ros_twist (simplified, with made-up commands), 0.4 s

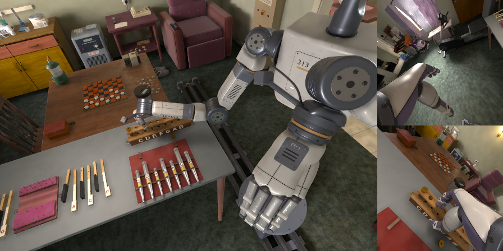R 438 -645 968, 0 -1 -100, -21 -98 1, 38, tips 14 20 124, 24 73 125, 6 73 125, -10 40 66, -22 39 60. L 574 90 1415, 0 0 -100, -100 0 0, 96, tips 15 12 123, 21 -106 124, 4 -106 125, -13 -107 122, -28 -104 102. Base. Camera 780 144 1816, -43 -52 -74, -69 71 -10

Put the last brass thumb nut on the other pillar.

right_twist: {linear: {x: 0.000, y: 0.000, z: 0.000}, angular: {x: 0.00, y: 0.00, z: 0.00}}
right_gripper: {position: 0.038}
right_thumb: {thumb_x: 0.000, thumb_y: 0.000, thumb_z: 0.000}
right_index: {index_x: 0.000, index_y: 0.000, index_z: 0.000}
right_middle: {middle_x: 0.000, middle_y: 0.000, middle_z: 0.000}
right_ring: {ring_x: 0.000, ring_y: 0.000, ring_z: 0.000}
right_little: {little_x: 0.000, little_y: 0.000, little_z: 0.000}
left_twist: {linear: {x: 0.000, y: 0.000, z: 0.000}, angular: {x: 0.00, y: 0.00, z: 0.00}}
left_gripper: {position: 0.096}
left_thumb: {thumb_x: 0.000, thumb_y: 0.000, thumb_z: 0.000}
left_index: {index_x: 0.000, index_y: 0.000, index_z: 0.000}
left_middle: {middle_x: 0.000, middle_y: 0.000, middle_z: 0.000}
left_ring: {ring_x: 0.000, ring_y: 0.000, ring_z: 0.000}
left_little: {little_x: 0.000, little_y: 0.000, little_z: 0.000}
cmd_vel: {linear: {x: 0.051, y: 0.104}, angular: {z: -0.146}}
